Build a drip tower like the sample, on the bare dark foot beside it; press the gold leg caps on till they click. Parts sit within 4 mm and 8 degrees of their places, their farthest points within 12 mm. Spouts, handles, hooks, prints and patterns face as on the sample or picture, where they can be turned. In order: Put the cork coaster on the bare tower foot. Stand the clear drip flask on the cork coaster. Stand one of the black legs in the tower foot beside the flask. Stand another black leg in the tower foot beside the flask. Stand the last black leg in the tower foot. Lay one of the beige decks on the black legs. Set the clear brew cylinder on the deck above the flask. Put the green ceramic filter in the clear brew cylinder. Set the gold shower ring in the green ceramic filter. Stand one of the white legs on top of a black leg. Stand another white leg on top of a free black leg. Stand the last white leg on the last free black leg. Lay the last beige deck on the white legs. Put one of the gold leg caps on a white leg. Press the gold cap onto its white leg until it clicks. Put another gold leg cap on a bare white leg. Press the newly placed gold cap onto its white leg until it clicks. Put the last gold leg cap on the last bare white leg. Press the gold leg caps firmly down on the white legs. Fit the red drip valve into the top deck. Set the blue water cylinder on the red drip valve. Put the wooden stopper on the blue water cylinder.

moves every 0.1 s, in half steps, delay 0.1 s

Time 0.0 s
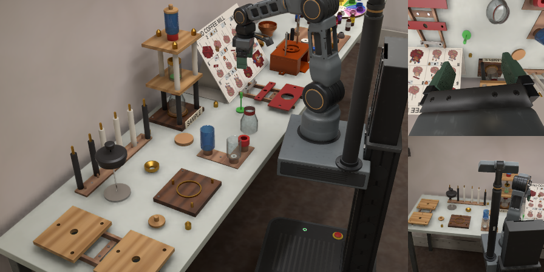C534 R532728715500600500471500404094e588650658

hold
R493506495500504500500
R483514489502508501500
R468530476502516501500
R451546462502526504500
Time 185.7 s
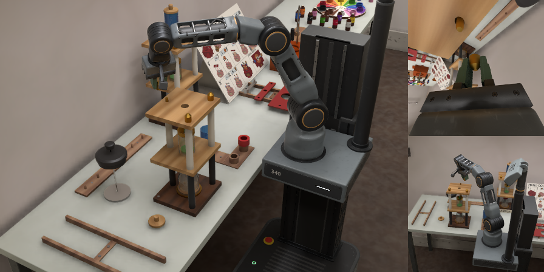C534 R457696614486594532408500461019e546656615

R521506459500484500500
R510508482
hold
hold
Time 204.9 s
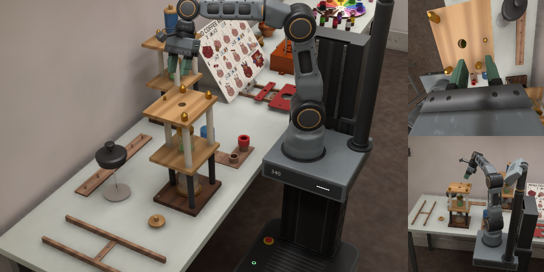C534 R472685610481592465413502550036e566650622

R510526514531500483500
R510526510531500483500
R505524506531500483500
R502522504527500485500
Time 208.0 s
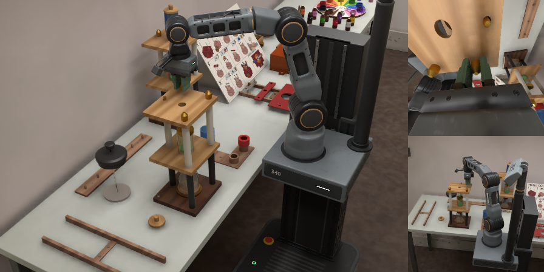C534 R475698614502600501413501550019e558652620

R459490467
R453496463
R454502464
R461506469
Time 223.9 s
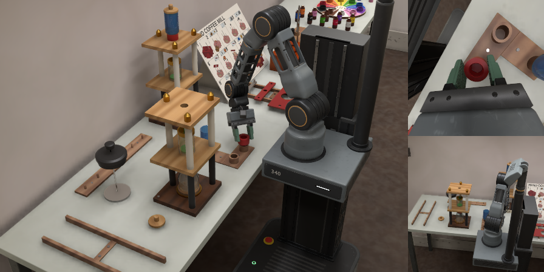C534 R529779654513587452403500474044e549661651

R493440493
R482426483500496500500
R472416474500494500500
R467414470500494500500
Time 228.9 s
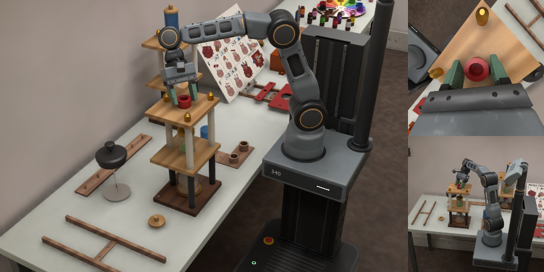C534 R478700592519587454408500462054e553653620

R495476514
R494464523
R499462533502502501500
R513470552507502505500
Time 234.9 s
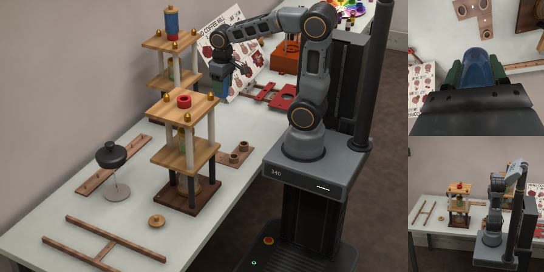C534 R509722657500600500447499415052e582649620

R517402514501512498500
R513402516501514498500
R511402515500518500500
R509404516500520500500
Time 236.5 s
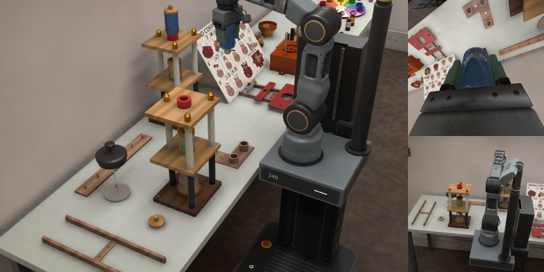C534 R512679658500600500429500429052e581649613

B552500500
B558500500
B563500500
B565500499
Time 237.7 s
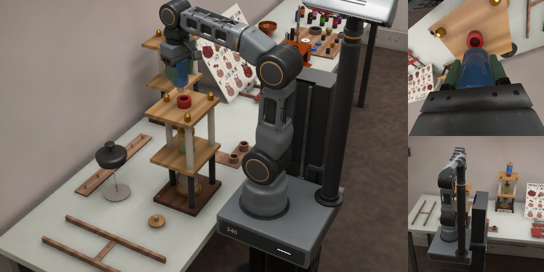C534 R474679594500600500429500429052e543649549

B512500500
hold
hold
hold
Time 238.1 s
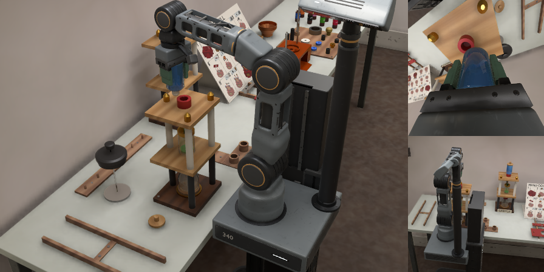C534 R472679591500600500429499429052e540649543

hold
R510504507500502500500
R521510515
R526514515
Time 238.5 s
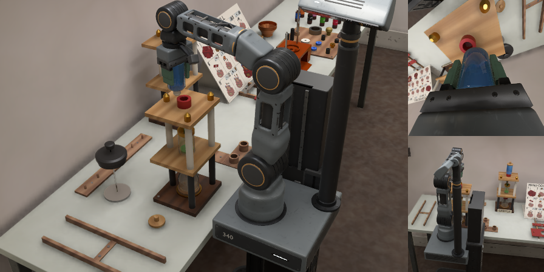C534 R473680592500600499429499430052e540649543

R524514511501498498500
R514508507
hold
R500500500
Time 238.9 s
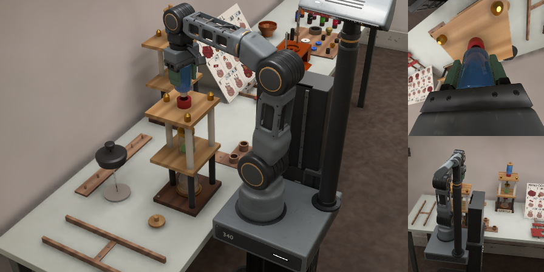C534 R477683594500600500429500429052e542649541

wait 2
R500502500
R500504500498500499500
R500510500
R500516500
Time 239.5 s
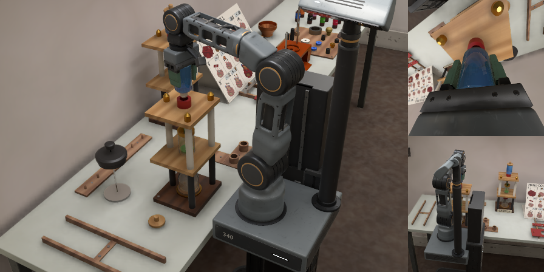C534 R477683594501600499429500429052e542649541

R500522500
R500528500
R498528499
R498528499
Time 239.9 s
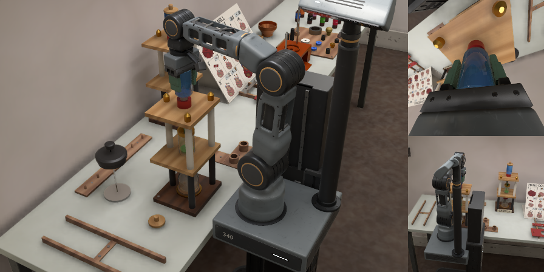C534 R477688594501600499429500429052e542649541

R500526500
R500524500
R500526500
R497530501
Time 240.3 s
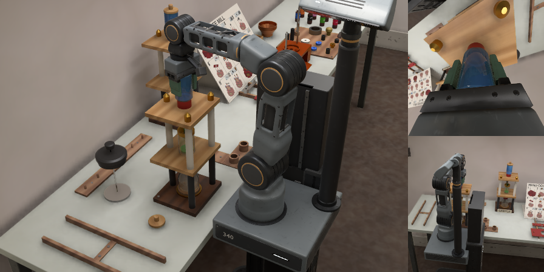C534 R477691594500600500429500429052e543649541

R498532499
R500536500
hold
hold
R498534499
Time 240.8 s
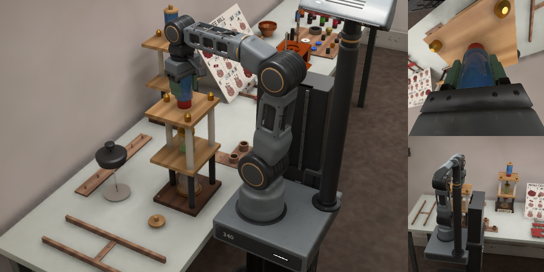C534 R477691594500600500429500429052e543649540

R498538499
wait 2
R500520500
R501504498498500499512
R501500498
hold
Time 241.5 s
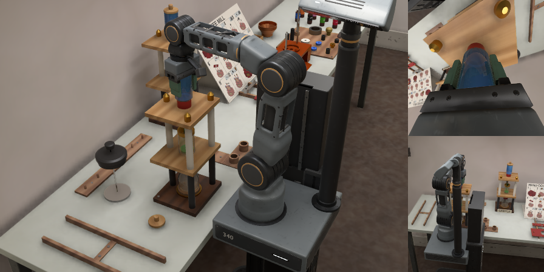C534 R477691594500600500429500429052e543650540

hold
hold
hold
R500498500
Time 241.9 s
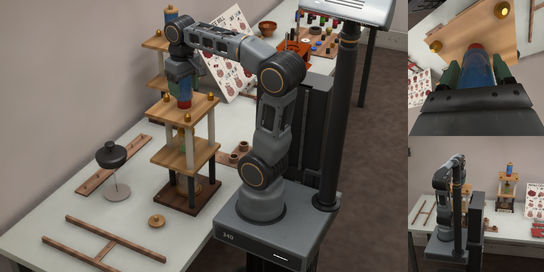C534 R478691594500600499429500429064e543650540

R500482500
R500462500
R500442500
R498428499
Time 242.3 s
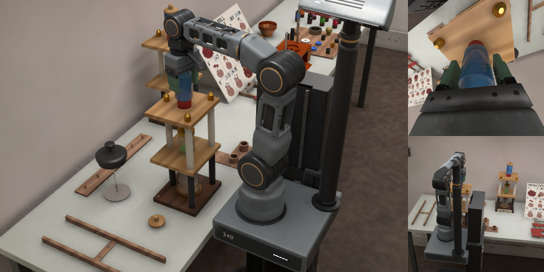C534 R478685594500600499429500429064e542649541

R488430489499498497500
R473442476498496496500
R453460456498494496500
R441480438497494493500
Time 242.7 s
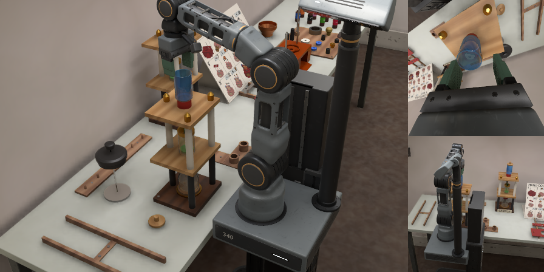C534 R473671590502600499431500428064e539649544

R438512431496492492500
R440544432496492495468
R451568440496492495500
R463582448496490492500
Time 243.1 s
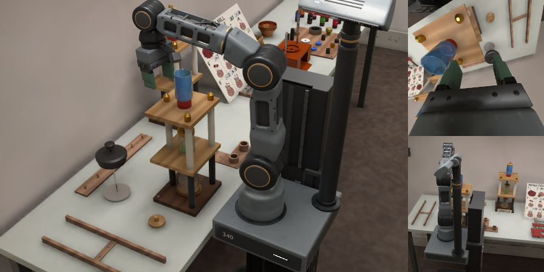C534 R460676576507600497435502424064e533649548

R469592457495488494500
R473596465496488495500
R479598471496488495500
R482600473495486494500
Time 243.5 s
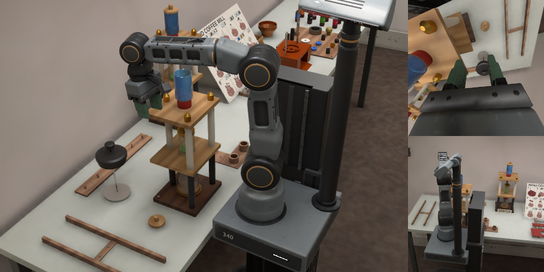C534 R454696567513599495442503418041e530649548

R484602477496484492500
R486602478497482493500
R488602482496482495500
R491602484496482495500
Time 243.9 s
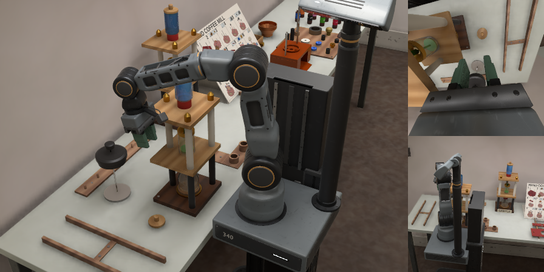C534 R450719561519598494453504412032e523650549

R493602488496480495500
R493604488496478495500
R495602489496478495500
R498604492497476493500
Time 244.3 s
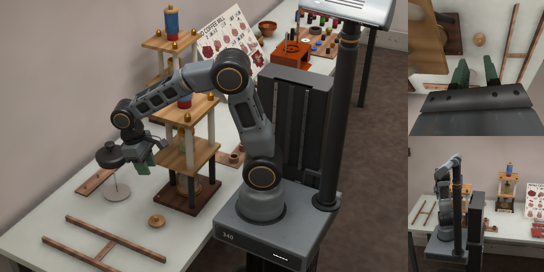C534 R449742559525597494468503405032e512652550

R499604494497474493500
R501604496497474493500
R503602495496476495500
R507596497496476495500
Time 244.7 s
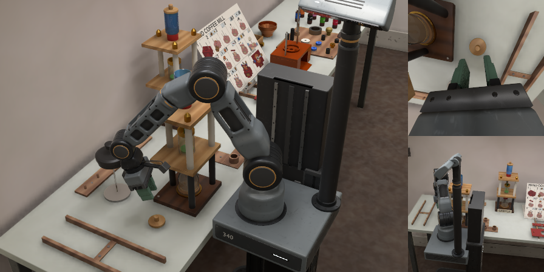C534 R449765557531595497487502401032e497659551

R510574500498480496500
R510548500499488497500
R507522500
R502506501500498500500
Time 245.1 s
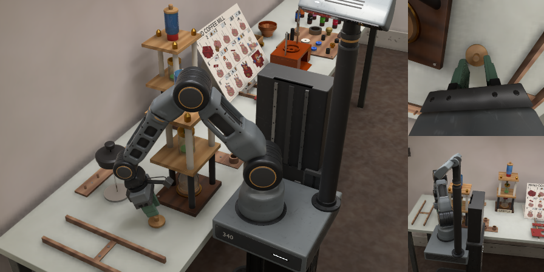C534 R451780557534594500499500400032e486666552

hold
hold
R503510499
R507520500500498500500
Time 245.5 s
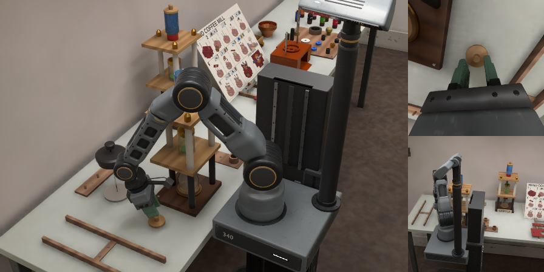C534 R451780557534594500500500400032e486666552

R512528501
R513530499
R510526500
R507518500
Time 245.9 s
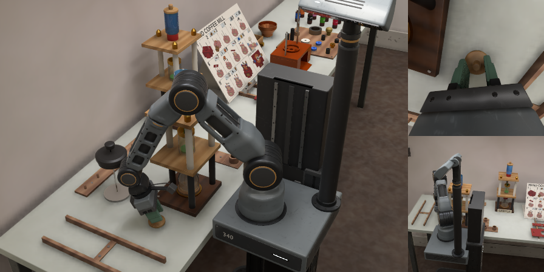C534 R453787557534594500501500400032e483668552

hold
R500502500
R500500500500500500468
hold
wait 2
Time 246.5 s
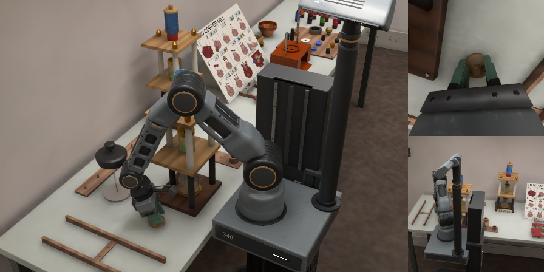C534 R454788557534594500501500400032e482669552

hold
hold
hold
hold
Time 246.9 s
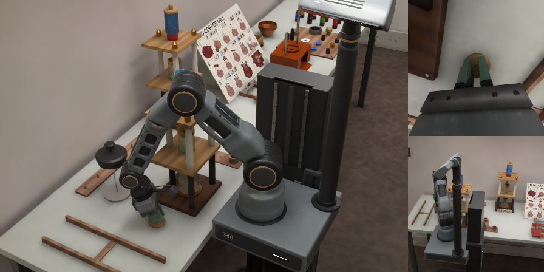C534 R454788557534594500501500400015e482669552

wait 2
R500482500500498500500
R500460500500494500500
R502432497500482500500
R504410491500472500500
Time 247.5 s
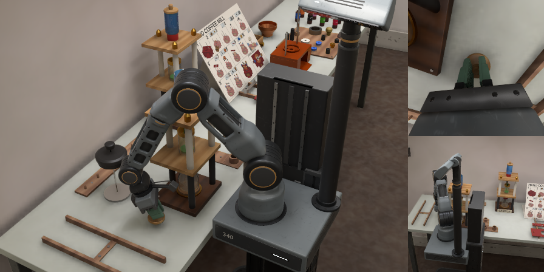C534 R454782557534594502505500400015e485667552

R507400486501466498500
R510398485499464497500
R512398486498466499500
R512396486500466500500
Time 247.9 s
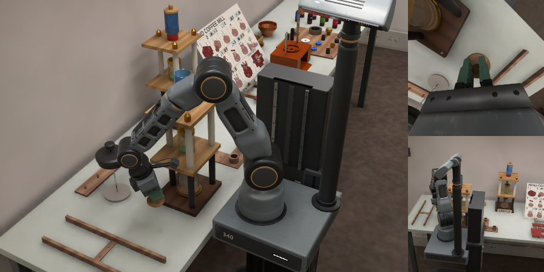C534 R455760554532594510531500405015e500657548

R512396489501466498500
R514396493501468498500
R516396499500470500500
R517394504500470500500
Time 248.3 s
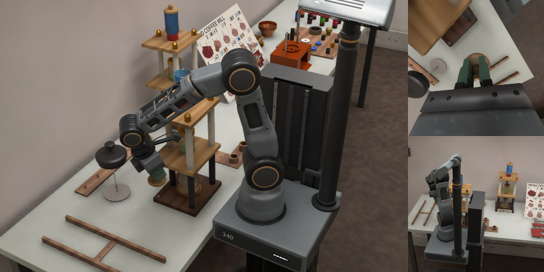C534 R458736552528594518553500415015e517651546

R515396510499472497500
R514398515499474497500
R515400520500474500500
R518398527500476500500
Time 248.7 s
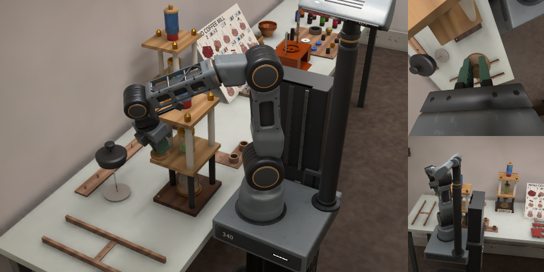C534 R462713555524594523570500429015e531649547

R519400532500478500500
R518402537500480500500
R518408544501482498500
R518412551503482499500
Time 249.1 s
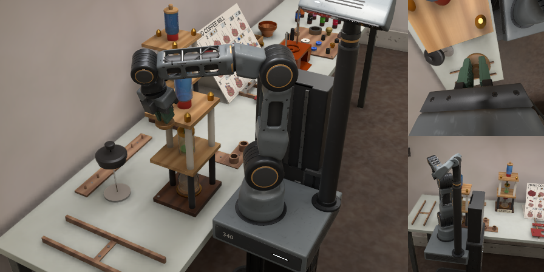C534 R466691562519594527581500441015e541649547

R521416558502484501500
R524420565500484500500
R524428575500484500500
R524442582501486498500
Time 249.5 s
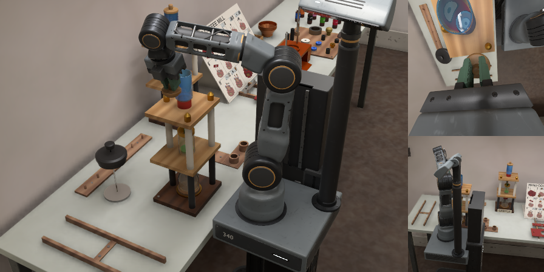C534 R472673575515595529588500453015e544649546

R525462587503488499500
R523482583503490499500
R517502560502492501500
R507516532500494500500
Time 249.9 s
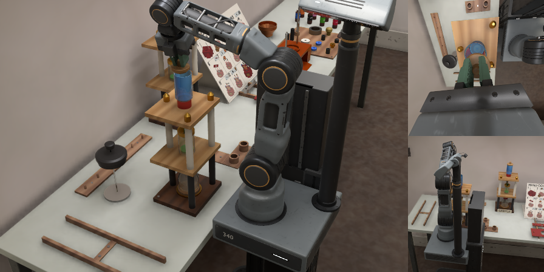C534 R477666593513594531592500460015e542649544

R501514513
hold
hold
hold
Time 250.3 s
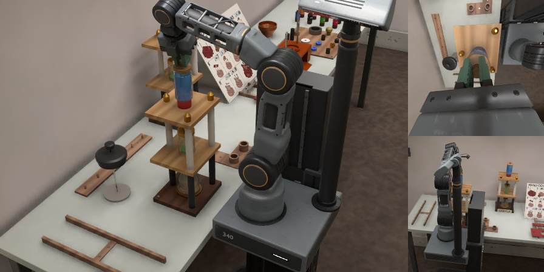C534 R478668596512594531593500462015e542649543

hold
R500502500
R500510500
R500516500
R500520500
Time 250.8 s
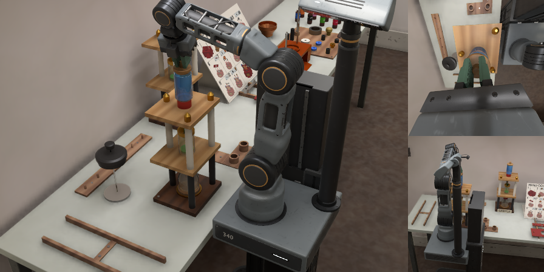C534 R478669596512594531593500462015e543649543

R500520500
R500520500
R498526503500500500500
R498524503
